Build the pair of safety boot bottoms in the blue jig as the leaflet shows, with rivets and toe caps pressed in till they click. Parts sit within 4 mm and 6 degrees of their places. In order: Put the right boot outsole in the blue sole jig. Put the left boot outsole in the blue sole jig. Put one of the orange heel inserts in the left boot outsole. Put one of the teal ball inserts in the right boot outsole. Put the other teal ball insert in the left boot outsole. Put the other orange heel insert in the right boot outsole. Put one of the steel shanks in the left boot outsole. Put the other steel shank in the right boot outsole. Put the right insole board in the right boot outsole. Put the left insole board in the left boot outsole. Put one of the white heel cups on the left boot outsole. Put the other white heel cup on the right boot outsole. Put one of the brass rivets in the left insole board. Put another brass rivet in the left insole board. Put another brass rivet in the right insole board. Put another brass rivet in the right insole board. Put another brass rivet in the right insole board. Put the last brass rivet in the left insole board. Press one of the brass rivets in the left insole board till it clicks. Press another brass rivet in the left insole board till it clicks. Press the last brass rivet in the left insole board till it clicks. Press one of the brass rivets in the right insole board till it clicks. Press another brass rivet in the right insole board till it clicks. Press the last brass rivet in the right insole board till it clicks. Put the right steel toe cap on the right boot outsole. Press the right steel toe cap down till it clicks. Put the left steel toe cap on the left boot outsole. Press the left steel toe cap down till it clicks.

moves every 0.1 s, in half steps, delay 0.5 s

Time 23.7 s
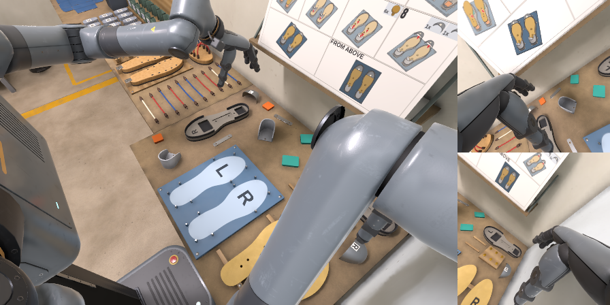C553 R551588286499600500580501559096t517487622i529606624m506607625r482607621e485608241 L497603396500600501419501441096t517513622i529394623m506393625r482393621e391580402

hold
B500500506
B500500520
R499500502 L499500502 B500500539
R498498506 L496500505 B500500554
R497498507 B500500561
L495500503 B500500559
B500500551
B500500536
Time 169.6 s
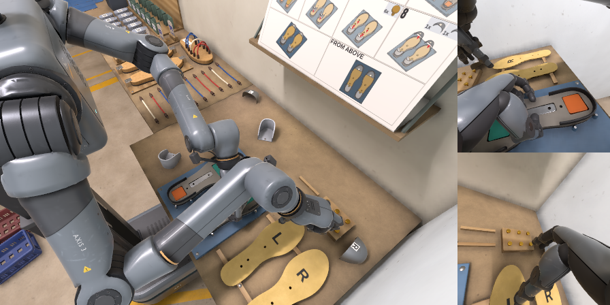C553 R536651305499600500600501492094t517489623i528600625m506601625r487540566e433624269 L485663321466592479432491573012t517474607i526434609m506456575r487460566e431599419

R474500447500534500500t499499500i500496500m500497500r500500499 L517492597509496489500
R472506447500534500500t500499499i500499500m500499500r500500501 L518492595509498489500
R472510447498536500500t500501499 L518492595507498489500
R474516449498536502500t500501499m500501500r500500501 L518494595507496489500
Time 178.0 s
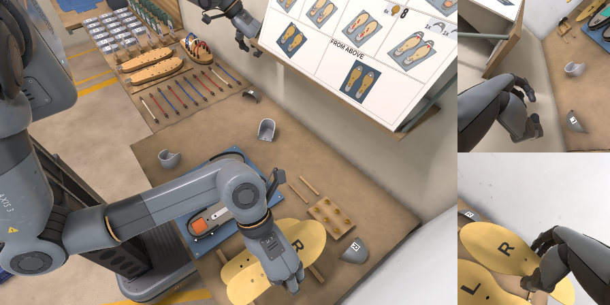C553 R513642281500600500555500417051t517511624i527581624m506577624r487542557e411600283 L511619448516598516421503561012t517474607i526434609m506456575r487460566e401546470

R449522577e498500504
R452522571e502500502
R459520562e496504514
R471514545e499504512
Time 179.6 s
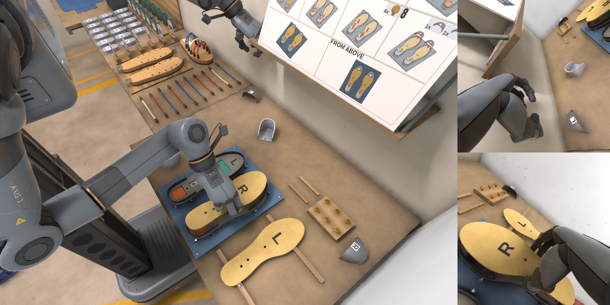C553 R486654322500600500557500418051t517511624i527581624m506577624r487542557e404599283 L511619448516598516421503561012t517474607i526434609m506456575r487460566e401546470

hold
hold
hold
hold
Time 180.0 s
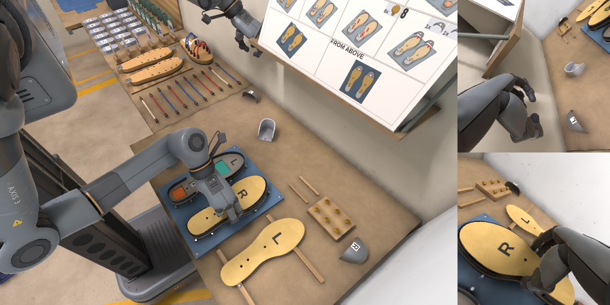C553 R485661322501600501558500419051t517511624i527581624m506577624r487542557e404599283 L511619448516598516421503561012t517474607i526434609m506456575r487460566e401546470

Rt501508500i500497500m500497500
Rt500501500i500500501m500500501
Rt500499500i500501500m500501500
Rt500499500i500502500m500502500
Rt500498500m500503500
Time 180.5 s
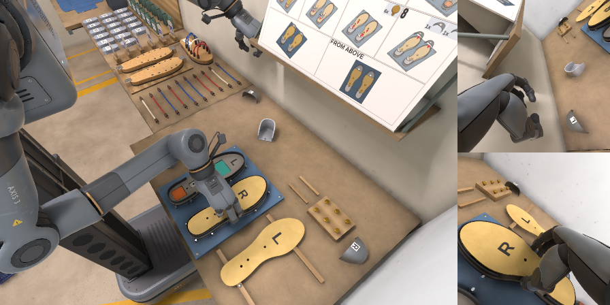C553 R486661322502600501558500418051t517510624i527581624m506576624r487542557e404599283 L511619448516598516421503561012t517474607i526434609m506456575r487460566e401546470

Rt500498500i500503500m500504500
Rt500495500i500505500m500512501r500499503
Rt500497500m500513501r500499505
Rm500508500r500498506
Rm500501500r500500506
Rt500501500m500498500r500500504
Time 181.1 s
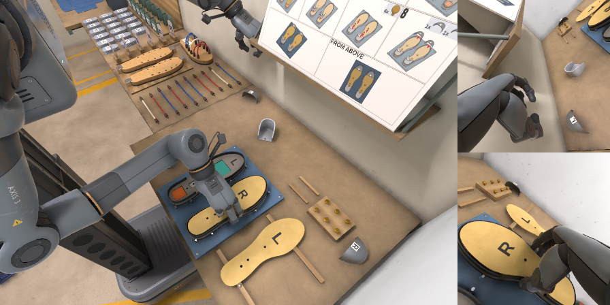C553 R486661322502600501558500419055t517508624i527583625m506578624r487542557e404599283 L511619448516598515421503561012t517474607i526434609m506456575r487460566e401546470

Rr500500503
hold
hold
R500490498t500498500i500502500m500502500
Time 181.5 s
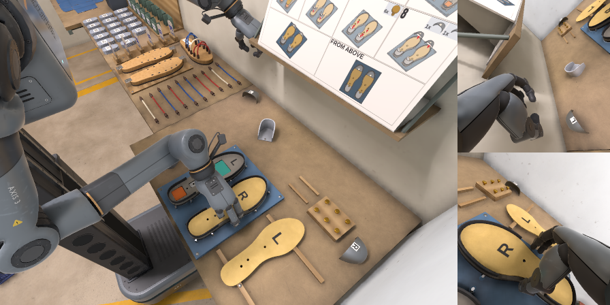C553 R486661322502600501558500419067t517505624i527588625m506590625r487540563e404599283 L511619448516598516421503561012t517474607i526434609m506456575r487460566e401546470

R503478494
R510466479
R522458462500502502500i500501500
R533464443e511492473
R540474428e514488465
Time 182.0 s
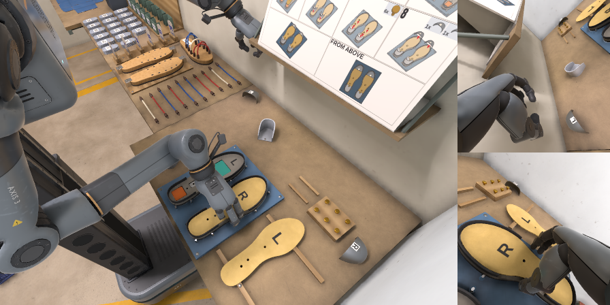C553 R486661322502600501558500419066t517506624i527588625m506588625r487540566e404599283 L511619448516598516421503561012t517474607i526434609m506456575r487460566e401546470

R545492421498502502500e514488469
R543510422e517492476
R538524432e516494480
R533530443498502500500e516496484
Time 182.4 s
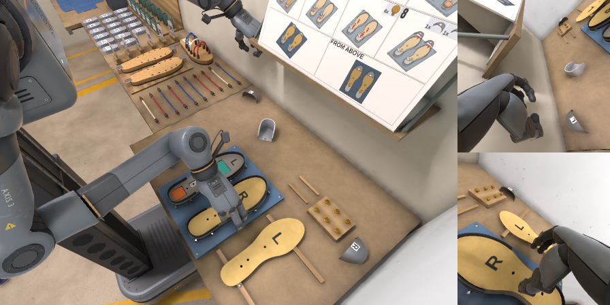C553 R489653316501600501557500418069t517504624i527590625m506590625r487540566e403598281 L511619448516598515421503561012t517474607i526434609m506456575r487460566e401546470

R523524460
R513514475
R505506489500500500500
hold
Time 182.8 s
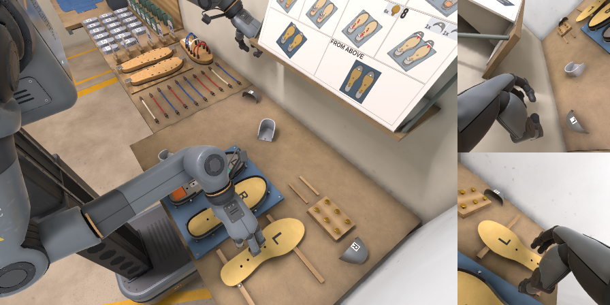C553 R498653299500600500556500417069t517504624i527590625m506590625r487540566e406595274 L511619448516598516421503561012t517474607i526434609m506456575r487460566e401546470

hold
R500500502
hold
hold
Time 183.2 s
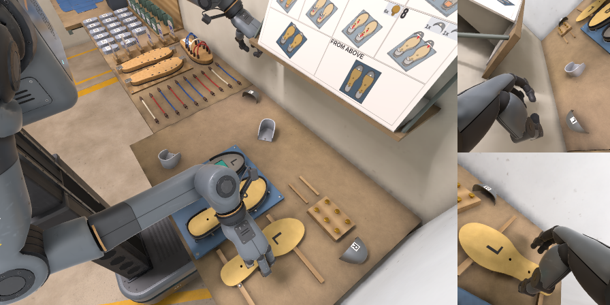C553 R502658291499600500556500417069t517504624i527590625m506590625r487540566e409595272 L511619448516598516421503561012t517474607i526434609m506456575r487460566e401546470

R500500502
hold
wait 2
R504506502
R509514507
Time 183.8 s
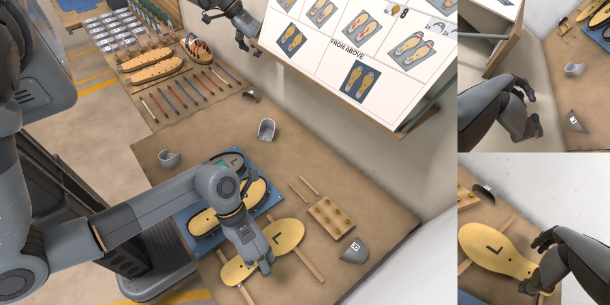C553 R503658291499600500556500417069t517504624i527590625m506590625r487540566e409595272 L511619448516598516421503561012t517474607i526434609m506456575r487460566e401546470

R517526510
R521534512
R515536510
R508534505
R502526502
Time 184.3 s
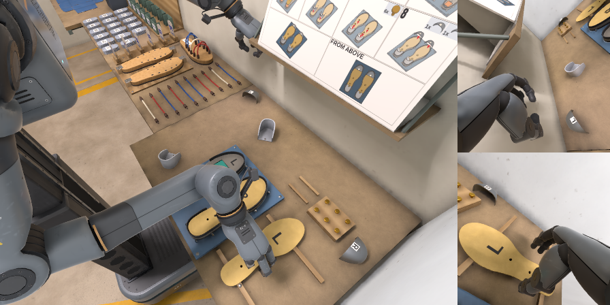C553 R503658291499600500556500417069t517504624i527590625m506590625r487540566e410595272 L511619448516598516421503561012t517474607i526434609m506456575r487460566e401546470

R500518500
R500510500
hold
hold
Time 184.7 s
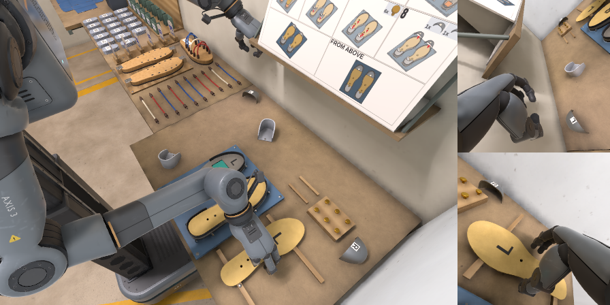C553 R506664294499600500556500417069t517504624i527590625m506590625r487540566e414598275 L511619448516598516421503561012t517474607i526434609m506456575r487460566e401546470

R500502500t500502500i500498500m500497501
R500498500t500504500i500496500m500495501
R500498500i500496500m500495500
Rt500504500i500495500m500495500
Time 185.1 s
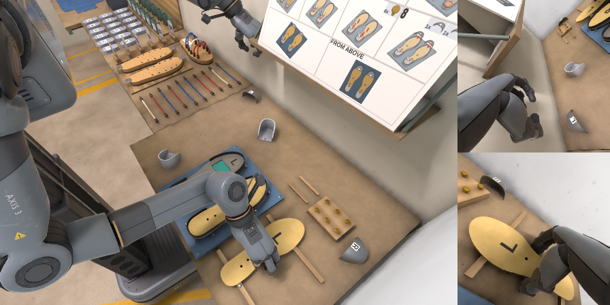C553 R507669294500600499556500417069t517504624i527590625m506590624r487540566e415598276 L510619448516598516421503561012t517474607i526434609m506456575r487460566e401546470

Rt500504500i500495500m500495500
Ri500495500m500495500
Rt500504500i500495500m500495500
Rt500499500i500501500m500495500
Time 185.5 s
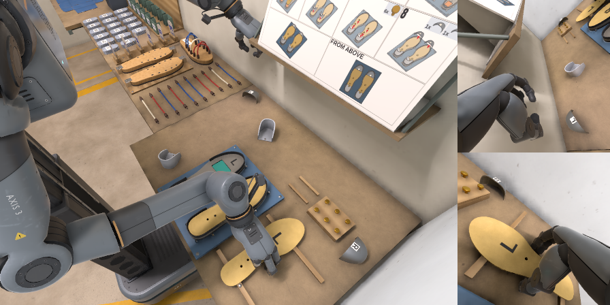C553 R507668294500600500556500417066t517505624i527588625m506588625r487540566e414598276 L511619448516598515421503561012t517474607i526434609m506456575r487460566e401546470

R500498498i500501500m500495500
Rm500495500
Rt500504500i500498500m500499500
Rt500511500i500495500m500498499r500500498
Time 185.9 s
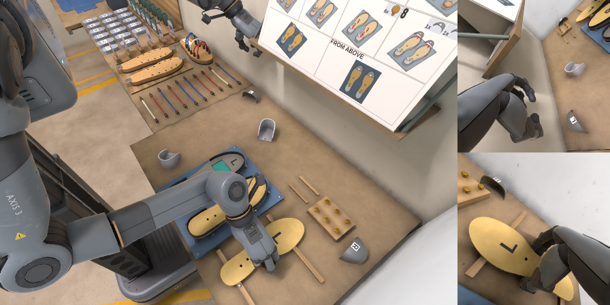C553 R507668294499600500556500417056t517509624i527583625m506582625r487540566e414598276 L511619448516598516421503561012t517474607i526434609m506456575r487460566e401546470

Rt501516499i499493500m500496499r500500497
Rt501514499m500494498
R500492500t501514498i499492499m500492498r500500497
R498480502r500500497e501496492
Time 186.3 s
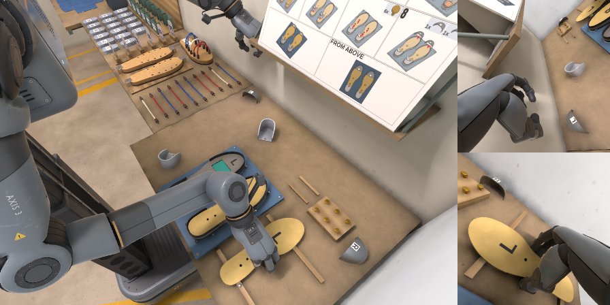C553 R507668294499600500556500417055t517508624i527583625m506577625r487540566e414598276 L511619448516598516421503561012t517474607i526434609m506456575r487460566e401546470

R486466517
R469458541t501514499r500500497
R455456561
R447458575e475504521
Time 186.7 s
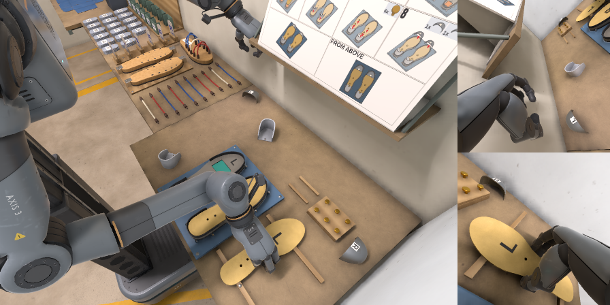C553 R507668294499600500556500417051t517512624i527582625m506578625r487540564e414598276 L511619448516598516421503561012t517474607i526434609m506456575r487460566e401546470

R441464580r500501498e479506524
R441472582e479508530
R440480582e480510534
R440486586m500494499r500501499e484510538
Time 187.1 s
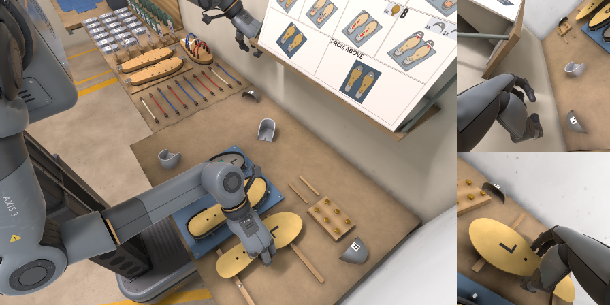C553 R505663296500600500556500417051t516511623i527581625m506577625r487540561e412598276 L511619448516598516421503561012t517474607i526434609m506456575r487460566e401546470

R438494586e485508541
R438500586500500502500e485508543
R440506582e489508543
R445510578e489506541
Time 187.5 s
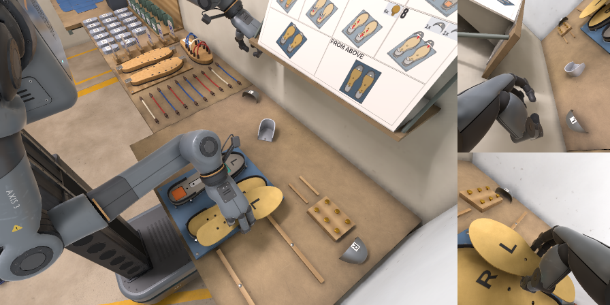C553 R493654313500600500556500417051t516511624i527580625m506576624r487541558e407599281 L511619448516598515421503561012t517474607i526434609m506456575r487460566e401546470

R455510563e492504535
R469508541
R483506522
R495502509
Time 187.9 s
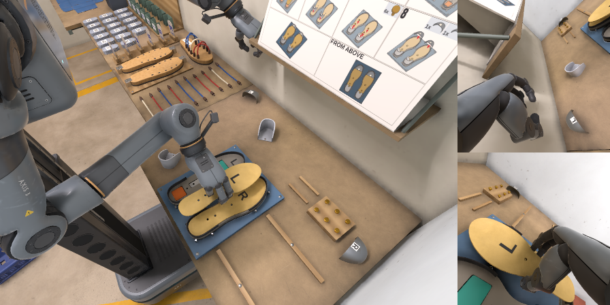C553 R480652332500600499556500417051t516511624i527580625m506577625r487542557e403601290 L511619448516598516421503561012t517474607i526434609m506456575r487460566e401546470

hold
hold
R498508496504498500500
R496518496506496499500
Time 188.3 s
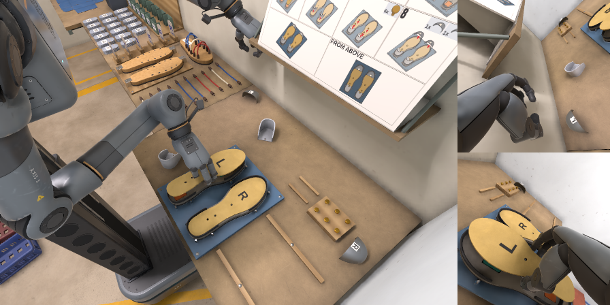C553 R468654348499600499556499417051t516511624i527580625m506577625r487542557e401602297 L511619448516598515421503561012t517474607i526434609m506456575r487460566e401546470

R496526496506496499500
R498530496504496498500
R500524496
R500514500
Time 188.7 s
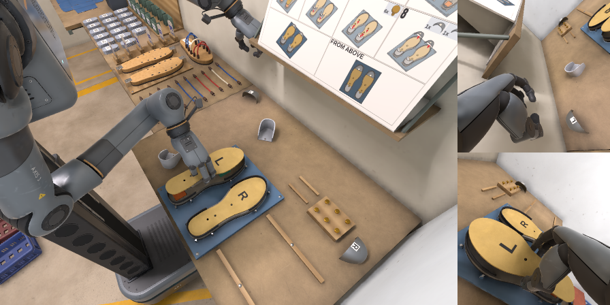C553 R467654349499600499556500417051t516511624i527580625m506577625r487542557e401602298 L511619448516598516421503561012t517474607i526434609m506456575r487460566e401546470

R500506500
R500504500502500500500
hold
hold
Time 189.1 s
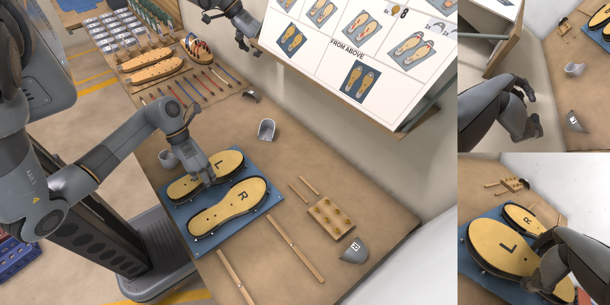C553 R467659348500600503558503419051t516511624i527580625m506577625r487542557e400601295 L511619448516598516421503561012t517474607i526434609m506456575r487460566e401546470

R498502500t501507500i500497500m500497500
R498500500t500501500i500501500m500500501
Rt500499500m500501500
Rt500499500i500502500m500502500
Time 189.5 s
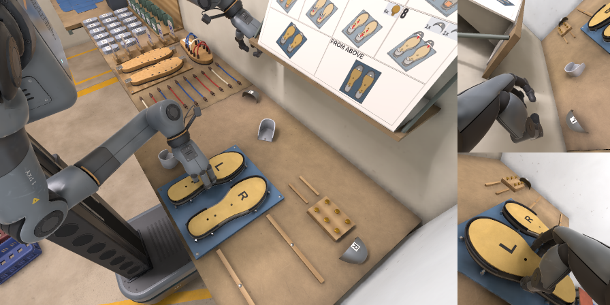C553 R467661348500600504559503419051t516511624i527580625m506576624r487542557e400601295 L511619448516598516421503561012t517474607i526434609m506456575r487460566e401546470

Rt500498500i500502500m500503500
R500500500t500498500i500503500m500503500
Rt500495500i501505500m500512500r500499503
Rt500497500m500513500r500499505
Rt500499500m500508500r500499505
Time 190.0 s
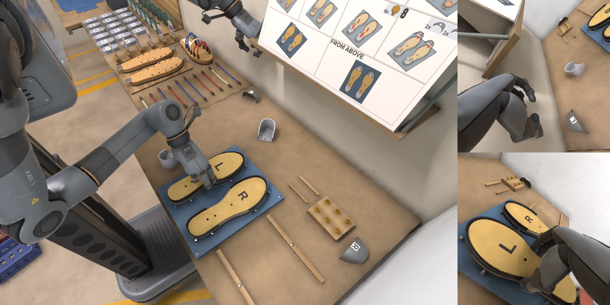C553 R467661348500600504559503419053t517509624i527581625m506577625r487542557e400601295 L511619448516598515421503561012t517474607i526434609m506456575r487460566e401546470

Rm500501500r500499506
hold
Rr500500503
Rr500500502
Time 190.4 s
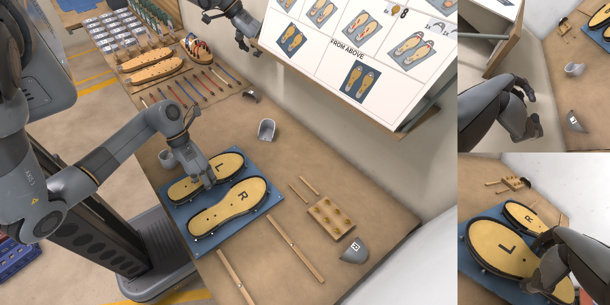C553 R467661348500600504559503419060t516506624i527585625m506581624r487542558e400601295 L511619448516598516421503561012t517474607i526434609m506456575r487460566e401546470

hold
hold
Rt500505500i500495500m500495500
hold
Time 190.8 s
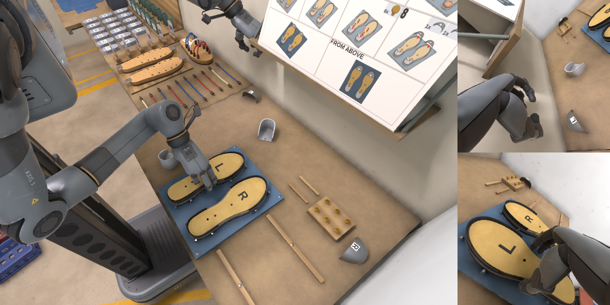C553 R467661348500600504559503419066t516505624i527587625m506589624r487540564e400601295 L511619448516598516421503561012t517474607i526434609m506456575r487460566e401546470

Ri500495500m500495500
Rt500504500i500495500m500495500
Rt500504500i500495500m500495500
Rt500504500i500495500m500495500
Rt500504500i500500499m500495500
Rt500504500i500501500m500495500
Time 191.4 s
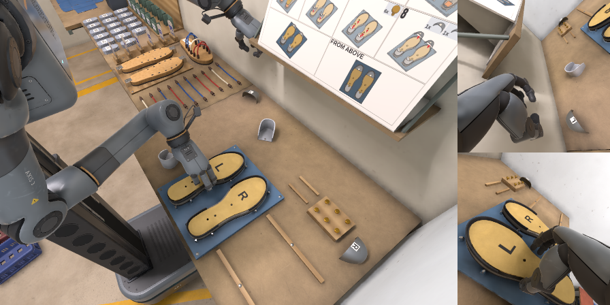C553 R467661348500600504559503419059t516508624i527584625m506585624r487540567e400601295 L511619448516598516421503561012t517474607i526434609m506456575r487460566e401546470

Rt500504500m500498500
Rt500504500m500501500
Rt500504500m500500499
Rt500504500
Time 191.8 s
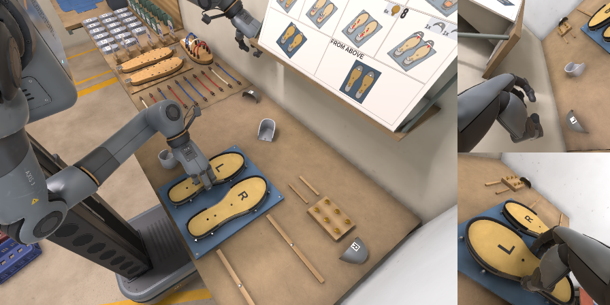C553 R467661348500600504559503419051t517512624i527580625m506580624r487540567e400601295 L511619448516598516421503561012t517474607i526434609m506456575r487460566e401546470

Rt500504500
Rt500504500m500501501
Rt500504500
Rt500504500
Rt500504500
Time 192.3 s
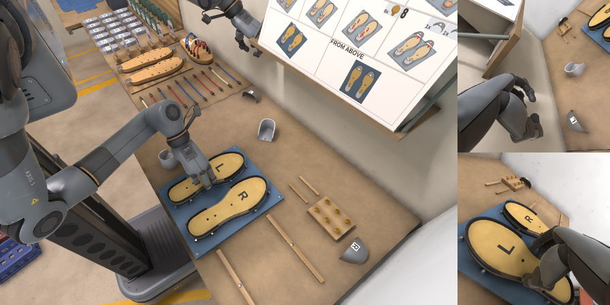C553 R467661348500600504559503419045t517517624i527580625m506578625r487540567e400601295 L511619448516598516421503561012t517474607i526434609m506456575r487460566e401546470

Rt501503499i500498500m500498499
Rt501508498i500495500m500495499r500500498
Rt501512497i499493499m500493498r500500497
Rt501513497
Rr500500497
Rr500500497
Rr500500497
